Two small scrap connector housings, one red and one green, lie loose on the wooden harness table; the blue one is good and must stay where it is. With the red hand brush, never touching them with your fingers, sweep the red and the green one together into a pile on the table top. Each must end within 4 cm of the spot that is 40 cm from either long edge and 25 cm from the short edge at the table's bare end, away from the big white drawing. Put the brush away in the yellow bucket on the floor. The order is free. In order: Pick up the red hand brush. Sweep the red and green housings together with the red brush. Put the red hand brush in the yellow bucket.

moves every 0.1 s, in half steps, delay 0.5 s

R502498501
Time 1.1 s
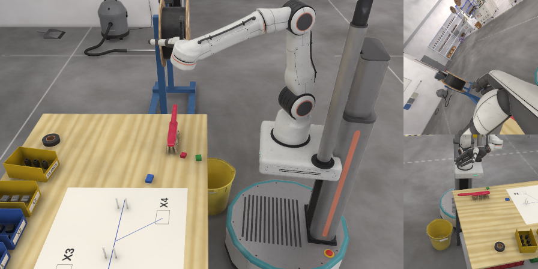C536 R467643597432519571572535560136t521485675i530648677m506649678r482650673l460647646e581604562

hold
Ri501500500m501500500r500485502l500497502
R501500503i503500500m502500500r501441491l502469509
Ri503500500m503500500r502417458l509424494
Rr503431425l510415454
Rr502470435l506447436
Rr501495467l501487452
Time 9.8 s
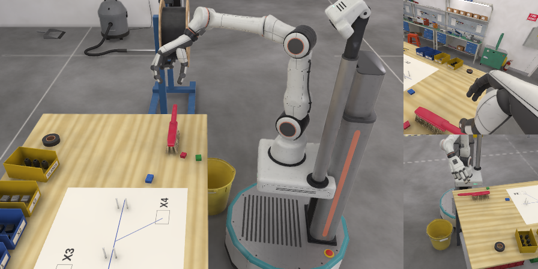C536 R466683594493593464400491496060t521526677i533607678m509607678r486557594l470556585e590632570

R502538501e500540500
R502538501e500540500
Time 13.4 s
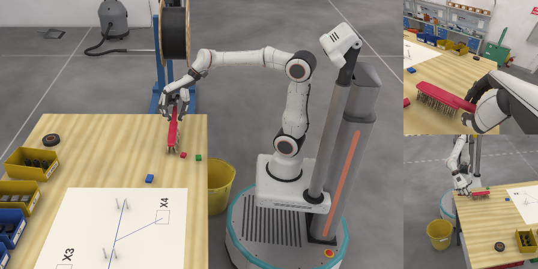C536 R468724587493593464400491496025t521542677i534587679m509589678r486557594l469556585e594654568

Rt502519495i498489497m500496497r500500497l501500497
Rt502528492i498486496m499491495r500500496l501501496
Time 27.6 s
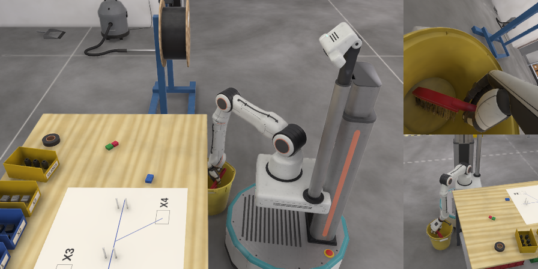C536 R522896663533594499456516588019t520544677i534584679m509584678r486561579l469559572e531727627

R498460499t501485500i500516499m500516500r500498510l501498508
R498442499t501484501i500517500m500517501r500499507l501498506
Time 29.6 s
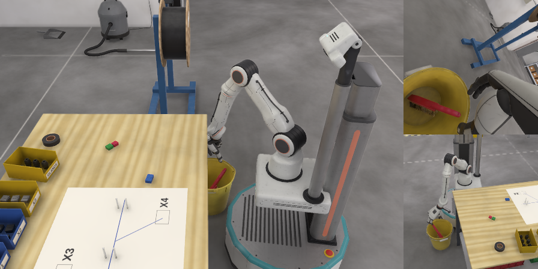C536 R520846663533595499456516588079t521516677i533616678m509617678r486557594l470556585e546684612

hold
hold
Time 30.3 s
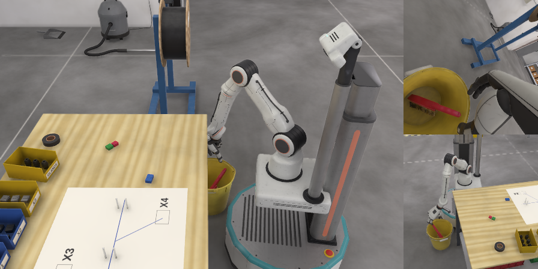C536 R520846663533594499456516588079t521516677i533616678m509617678r486557594l470556585e546684612

done
